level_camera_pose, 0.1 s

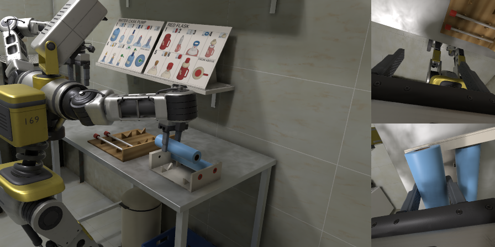R -28 468 1140, -9 99 -8, 70 12 71, 48. L -449 292 1412, 0 100 0, 76 0 -65, 110. Base. Camera 573, 2 31 95, 100 -6 0
R493617535491599492570512571048 L388573603500600500576500435110 B500500500

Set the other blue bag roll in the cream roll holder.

R495617531490599490570513571038
